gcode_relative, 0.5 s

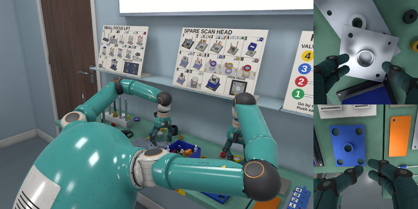R 367 -402 157, 1 0 -100, -1 -100 0, 7, tips 0 -13 146, 12 12 147, -12 12 147. L 437 6 73, 5 10 -99, 91 -42 1, 58, tips 0 38 145, 12 -37 146, -12 -37 147. Base. Camera -391 -651 651, 72 60 -34, 64 -77 0

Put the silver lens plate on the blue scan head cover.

T1 G91 G1 X0.0 Y0.0 Z0.0 A0.0 B0.0 C0.0 S7.4
T2 G91 G1 X0.2 Y-0.5 Z-29.3 A0.0 B0.0 C0.0 S57.6
